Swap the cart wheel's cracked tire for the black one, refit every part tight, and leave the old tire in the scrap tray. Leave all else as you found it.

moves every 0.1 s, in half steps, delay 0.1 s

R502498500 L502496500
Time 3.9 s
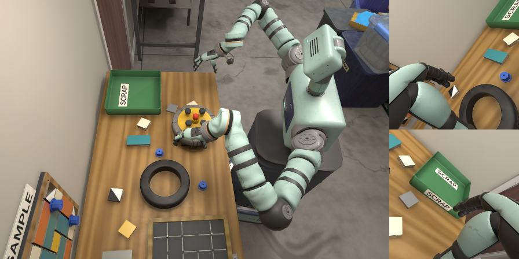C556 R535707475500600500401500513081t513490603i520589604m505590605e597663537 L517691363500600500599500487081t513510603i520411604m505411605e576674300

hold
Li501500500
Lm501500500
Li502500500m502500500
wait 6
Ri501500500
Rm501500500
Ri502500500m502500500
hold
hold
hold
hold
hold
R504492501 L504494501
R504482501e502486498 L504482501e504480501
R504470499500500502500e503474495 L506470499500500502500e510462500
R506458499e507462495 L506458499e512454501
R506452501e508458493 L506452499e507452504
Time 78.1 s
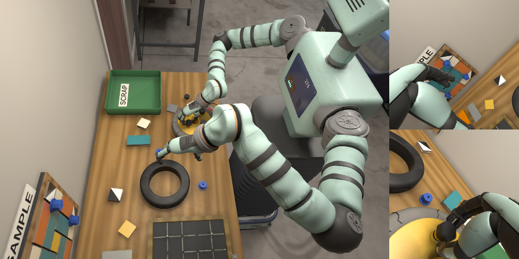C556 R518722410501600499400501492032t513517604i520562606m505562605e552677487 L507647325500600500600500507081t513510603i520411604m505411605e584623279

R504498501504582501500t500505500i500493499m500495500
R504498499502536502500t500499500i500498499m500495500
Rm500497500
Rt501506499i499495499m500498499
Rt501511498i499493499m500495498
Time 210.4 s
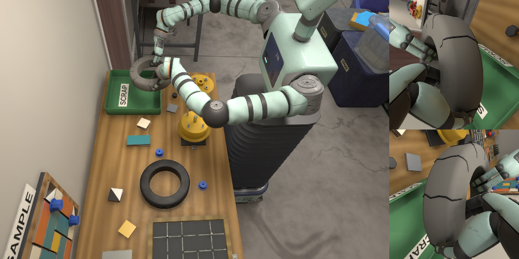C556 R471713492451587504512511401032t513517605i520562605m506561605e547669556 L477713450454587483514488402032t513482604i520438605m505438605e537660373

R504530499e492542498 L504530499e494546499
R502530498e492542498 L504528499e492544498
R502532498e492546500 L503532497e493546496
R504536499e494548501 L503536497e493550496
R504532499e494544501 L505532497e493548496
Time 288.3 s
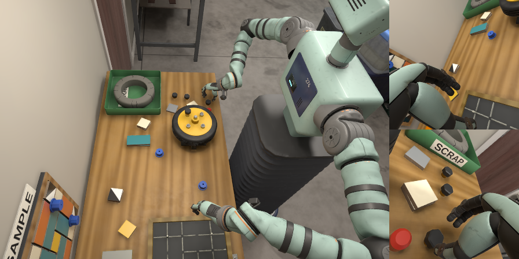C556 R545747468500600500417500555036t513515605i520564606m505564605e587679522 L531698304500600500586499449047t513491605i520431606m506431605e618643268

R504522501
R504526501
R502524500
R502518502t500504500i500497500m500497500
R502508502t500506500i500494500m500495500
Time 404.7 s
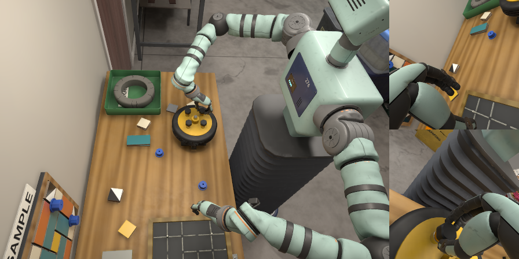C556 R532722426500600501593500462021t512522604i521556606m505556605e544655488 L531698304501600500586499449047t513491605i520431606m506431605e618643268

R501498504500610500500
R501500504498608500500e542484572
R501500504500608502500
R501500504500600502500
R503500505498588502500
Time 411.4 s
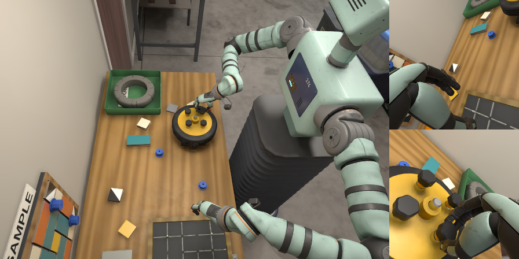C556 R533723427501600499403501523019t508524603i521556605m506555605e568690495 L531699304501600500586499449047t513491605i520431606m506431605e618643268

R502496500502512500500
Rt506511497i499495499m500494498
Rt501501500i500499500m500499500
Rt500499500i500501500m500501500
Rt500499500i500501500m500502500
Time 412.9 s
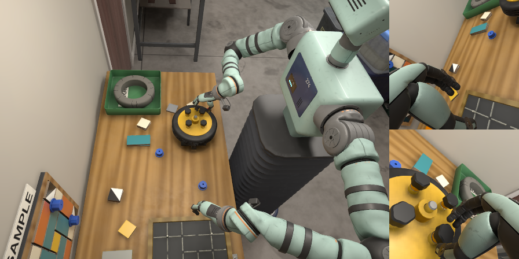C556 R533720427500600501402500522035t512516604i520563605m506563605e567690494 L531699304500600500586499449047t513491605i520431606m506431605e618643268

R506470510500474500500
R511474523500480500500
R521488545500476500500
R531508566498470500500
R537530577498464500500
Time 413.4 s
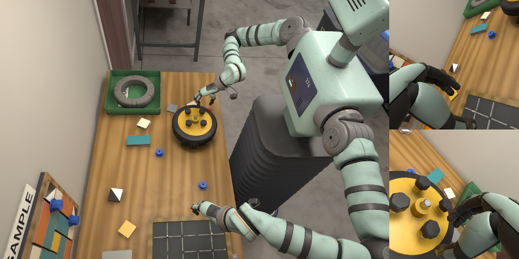C556 R535715432500600500400500495037t512514605i520564605m506564605e569681507 L531699303501600500586499449047t513491605i520431606m506431605e618643268

R536548579500458500500
R533560573500456500500
R530570562500458500500
R522580550498458498500
R517582534498460498500e517482514
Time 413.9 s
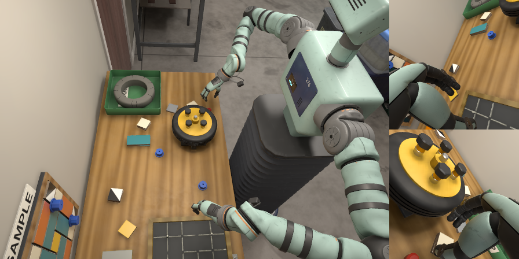C556 R544729452499600501409500458037t512514605i520564605m506564605e590666529 L531698304500600500586499449047t513491605i520431606m506431605e618643268

R508576518498464500500
R503564505498472500500
R500542498500480500500
R499520496500490500500
hold
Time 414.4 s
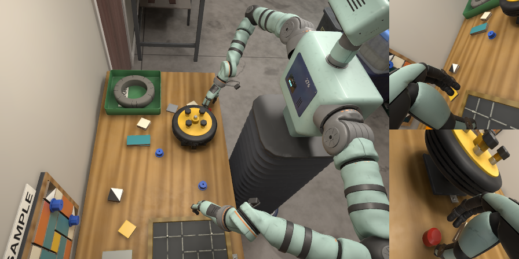C556 R546748457500600500426500433037t512514605i520564605m506564605e590667530 L531698304501600500586499449047t513491605i520431606m506431605e618643268

R502498500
R502496500500500500500
hold
R502502500
R502510500
R504518501
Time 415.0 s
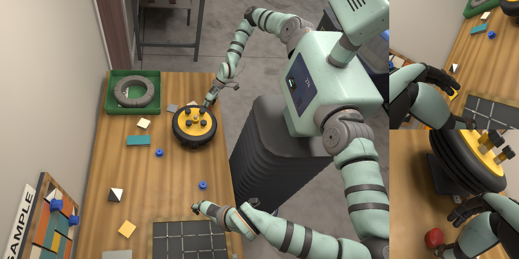C556 R545750456500600500427500432037t512514605i520564605m506564605e590668529 L531698304500600500586499449047t513491605i520431606m506431605e618643268

R504524501
R502524500
R502522502
R502514500500498500500t501506500i500495500m500495500
R502504500i500490500
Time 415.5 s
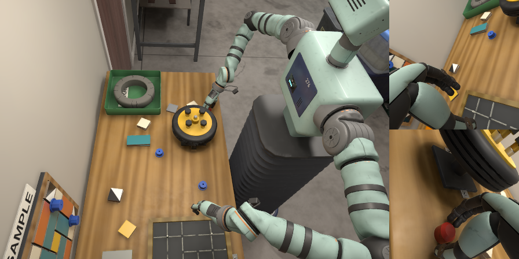C556 R546757456500600500427500432037t512514605i520564605m506564605e591672527 L531698304500600500586499449047t513491605i520431606m506431605e618643268

Rt500506500i500495500m500495500
Rt500505500i500495500m500495500
Rt500503500i500499500m500497500
Rt501505498i500496499m500498499
Rt501509498i499495499m499497499
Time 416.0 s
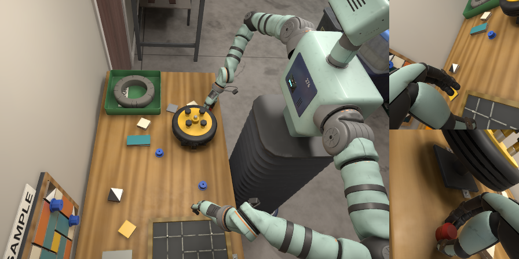C556 R546757456500600500428500431023t513521605i520556605m506557605e590673527 L531698304501600500586499449047t513491605i520431606m506431605e618643268

R500492500t500506498i499496499m499498499
R500480500t500506498i499496499
R502468502500498500500t500508498i499495499m500497499
R503456503500494500500
R503442503500488500500i500494499m500496499
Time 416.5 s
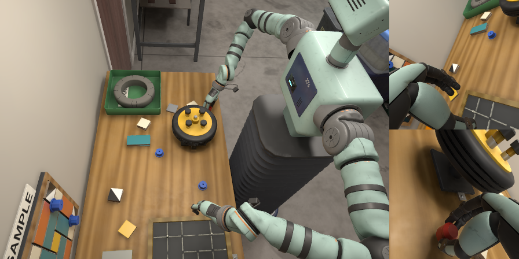C556 R546753456500600500428500430020t512523604i520555605m505556605e590670528 L531698304501600500586499449047t513491605i520431606m506431605e618643268

R503426503500478500500t501509499
R498410498500470500500t501510498m500495499
R493400486500466500500t502512497i499494498m500495498
R484400470498464498500t502512497i498493498
R476408452498462498500t502514497i498492498m500494498
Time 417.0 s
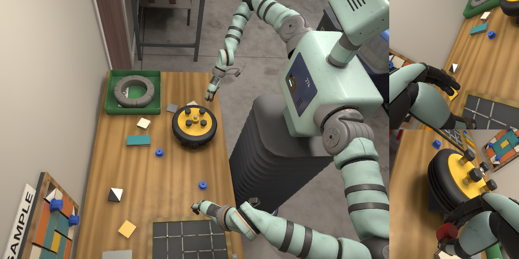C556 R545730454500600500448500415019t512523604i520554605m505556605e583649531 L531698304500600499586499449047t513491605i520431606m506431605e618643268

R468420438500462500500t501514496e429436460
R461436426500462500500
R455454417500462500500
R453470412498464498500
R455486415498466498500
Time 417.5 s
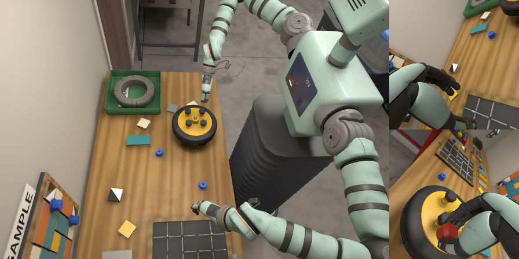C556 R534713435500600501482501402019t512524604i520555606m505556605e563634519 L531699304501600500586499449047t513491605i520431606m506431605e618643268

R460502420498468500500
R470514438498474502500
R485518466500482502500
R497514487500490502500
R503506497
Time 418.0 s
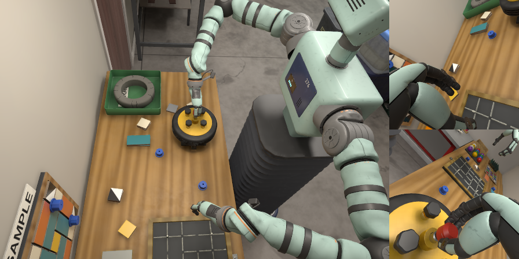C556 R525716418501600500507500400019t512524604i520555606m505556605e549642502 L531699303501600500586499449047t513491605i520431606m506431605e618643268

R502500502
hold
hold
R503504503
R503512505
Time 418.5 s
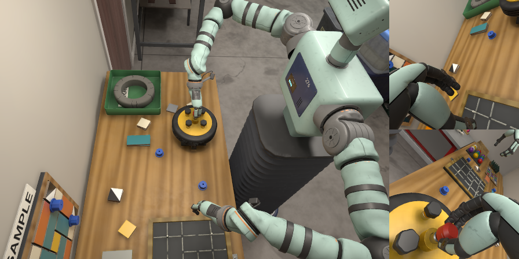C556 R525716418500600500507500400019t512524604i520555606m505556605e549643501 L531698304500600500586499449047t513491605i520431606m506431605e618643268

R503516505
R503516503
R503514503
R502512502t501509497i499493498m500495498
R502508502t500503499i500498499m500498499
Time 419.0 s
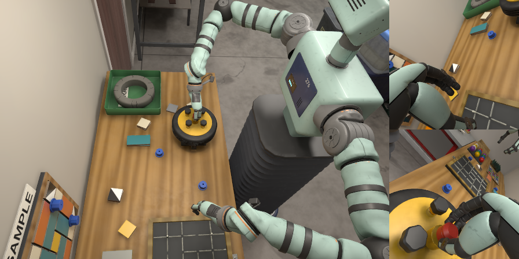C556 R525721418500600500507500400019t512524604i520555606m505556605e549646501 L531698304500600500586499449047t513491605i520431606m506431605e618643268

R501502504500498500500t500499500i500501500m500501500
Rt500499500i500502500
R502498502500502500500t500498500i500502500m500502500
Rt500498500i500502500m500502500
Rt500496500i500505500m500505500
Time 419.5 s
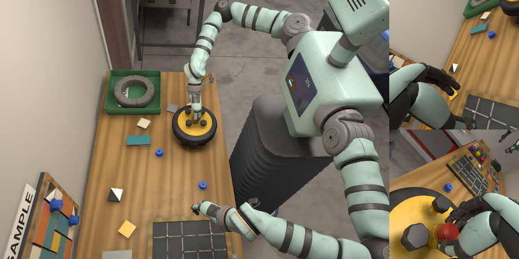C556 R525722418500600500507500400024t512521604i520557606m505558605e549647501 L531698304500600500586499449047t513491605i520431606m506431605e618643268

Rm500503500
R503496503i500502500
hold
R502496502
R500486500
R500476498
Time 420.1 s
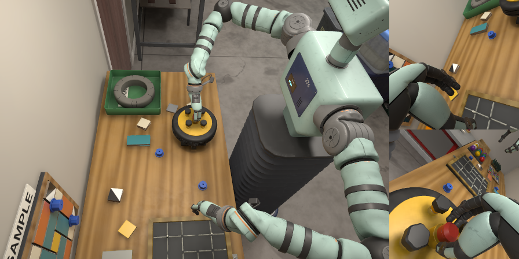C556 R525722418500600500507500400031t512518604i520561606m505561605e549647501 L531698304501600500586499449047t513491605i520431606m506431605e618643268

R500476500500498500500
R500478500
R502484502
R503490503500502500500t501503500i500496500m500498500
R503492503500500500500t501505500i500494500m500495500
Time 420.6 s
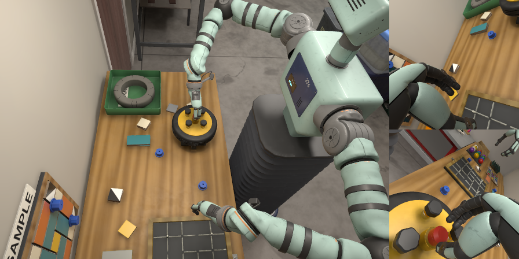C556 R525717418500600500508500400031t512518604i520561606m505561605e549644502 L531698304501600500586499449047t513491605i520431606m506431605e618643268

R502494502i500494499
Rt500504500i500494499m500495500
R502498500500502500500t500503500i500495500m500495500
Rt500503500m500495500
R503500503500498500500t500503500i500496500m500495500
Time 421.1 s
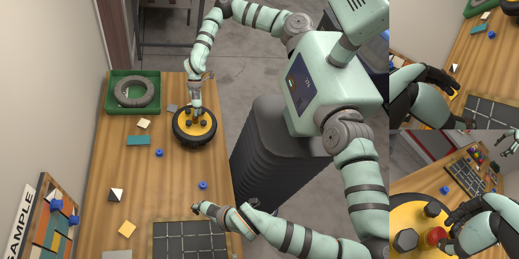C556 R525716418500600500507500400018t513523604i520553605m505555605e549643502 L531698304501600500586499449047t513491605i520431606m506431605e618643268

Rt500503500i500496500m500495500
R502500502498502500500t500504500m500496500
R502502500t500504500
R502504502500498500500t500504500
R502506502t500507498i499496499m500496499
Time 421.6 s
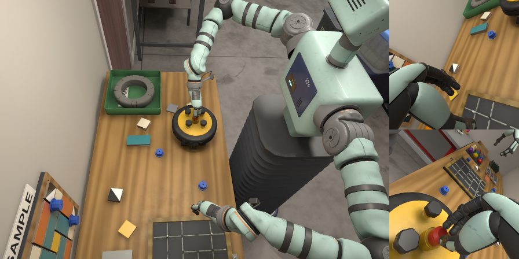C556 R525717418500600500507500400007t513528604i520548605m505548605e549644502 L531698304501600500586499449047t513491605i520431606m506431605e618643268

R502508500500502502500t499501500i500499500m500499500
R502510502500502502500t500505498i499497499m500498499
R503514505t500500501i500501500m500503501
R501516504m500504502
R500520502
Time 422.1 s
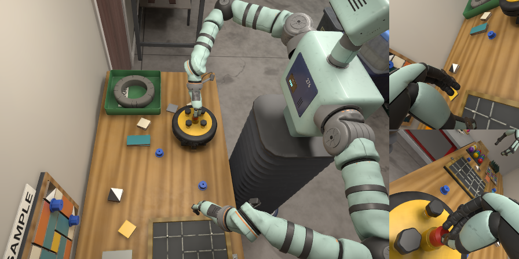C556 R525718418500600500507500400002t512531604i520548605m505544603e549645502 L531698304500600500586500449047t513491605i520431606m506431605e618643268

R500520502m500505503
R500522502500498498500t502500501
R500522502500500498500t502499501i500499500m501506503e497510493
R500520502e498502498
R500512502m501507504e500504500
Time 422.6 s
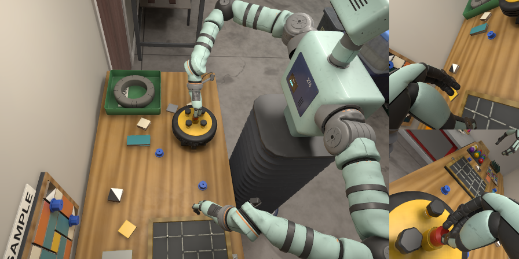C556 R525718418500600500507500400002t512532605i520548605m505545604e549645501 L532698304500600500586500449047t513491605i520431606m506431605e618643268

R500506502500498498500t502497501i500501500m501510504
R500498502t502489500i500508499m500517503
R502492502498502500500t502483500i499514499m500524503
R503492503t501485499i499511499m500522501
R503492503500498500500t499494499i500505500m500503499
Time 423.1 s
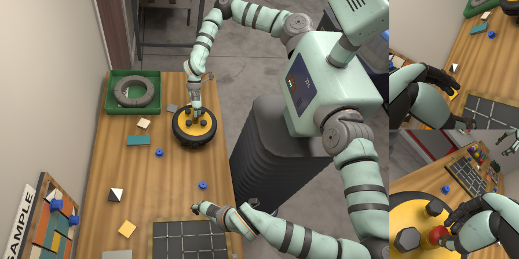C556 R524718418500600500507500400021t514524605i520555605m506560607e549644501 L531699304501600500586499449047t513491605i520431606m506431605e618643268

R504496501t499500500m500494499
R504502501500500502500t499502500m500492499
R502508502
R502512502500500500500
R502516502
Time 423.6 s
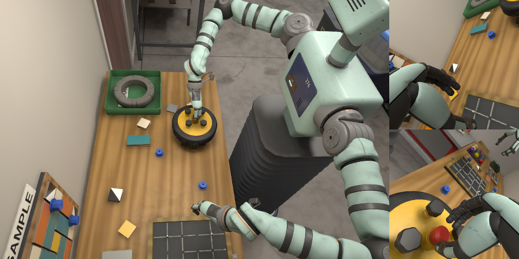C556 R525718418500600500507500400029t513518604i520560605m506560605e549644501 L531698304500600500586499449047t513491605i520431606m506431605e618643268

R502518502
R502512502
Rt500501500i500499500m500497500
R504500501t500504500i500497500m500495500
Ri500497500m500495500
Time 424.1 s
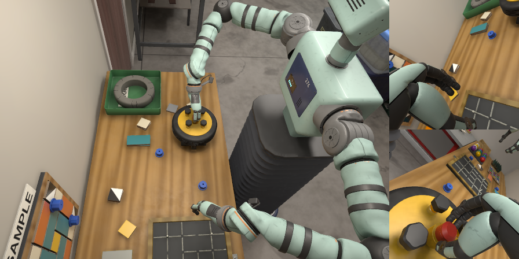C556 R525722418500600500508500400028t513519604i520560605m506559605e549647501 L531698304501600500586499449047t513491605i520431606m506431605e618643268

R502498502t499504500i500496500
Rt499499500i500497500m500499500
Rt501513497i499495499m499493497
Rt503527490i498489497m499486494
R502496502t503532486i498486495m499484492
R502494502t502524491i499490497m500488495
Rm500487495
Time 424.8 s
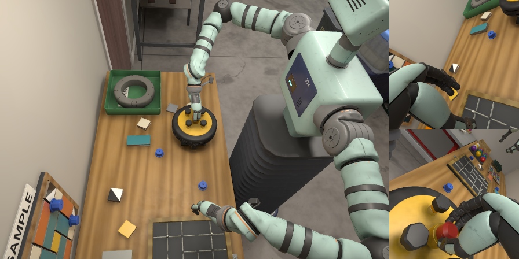C556 R525722418500600500508500400018t513524604i520555605m505555605e549647501 L531698304500600500586499449047t513491605i520431606m506431605e618643268

Rt502524490i498489496m499487494
R502494500m499487494
Rt501522492i498491497m499488495
Rt501516495i499494498m500492497
R502496500500498500500t500506499i500498500m500497499
Rt500499500i501500500m500501500
R502498502500502500500i500501500m500501500
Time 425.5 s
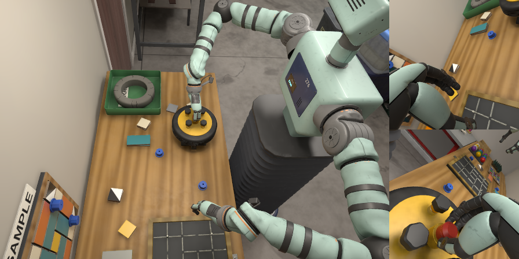C556 R525722418500600500508500400020t513523604i520556605m505555605e549647501 L531698304501600500586499449047t513491605i520431606m506431605e618643268

R502498502t500499500i500502500m500502500
Rt500499500i500502500m500502500
R502496502t500494500i500506500m500506500
R502486502t499491500i500507500m500507500
R502472500t499493500i500505500
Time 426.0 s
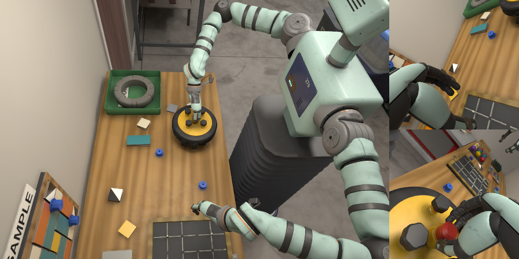C556 R525722418500600500508500400027t514520604i520559605m505559605e549647501 L531698304500600500586499449047t513491605i520431606m506431605e618643268

R505454503t500497500
R511438506
R522428511
R534422515e517442526
R540422521e524442530
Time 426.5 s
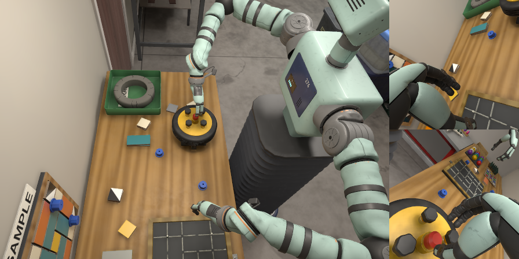C556 R527709419500600500507500400038t513514604i520564605m505564605e550638504 L531699304501600500586499449047t513491605i520431606m506431605e618643268

R542428521e528452531
R533444517e522466521
R522468511e515482516
R511484506e505492503
hold
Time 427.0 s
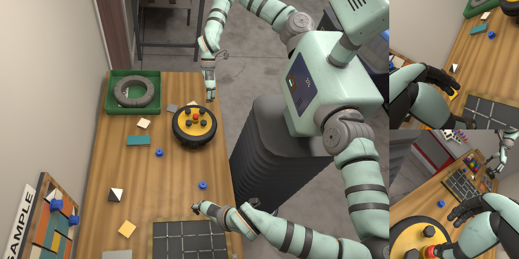C556 R536693423500600500507500400038t513514604i520564605m505564605e557627511 L531698304500600500586499449047t513491605i520431606m506431605e618643268

hold
R502498500
hold
hold
hold
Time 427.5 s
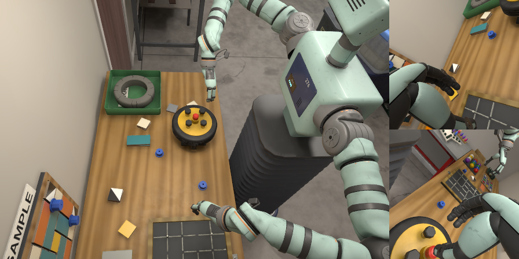C556 R536692423500600500508500400038t513514604i520564605m505564605e557626511 L531699304501600500586499449047t513491605i520431606m506431605e618643268

hold
hold
hold
hold
hold
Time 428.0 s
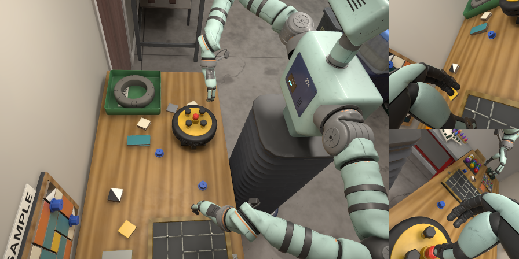C556 R536692423500600500508500400038t513514604i520564605m505564605e557626511 L531698304501600500586499449047t513491605i520431606m506431605e618643268

done
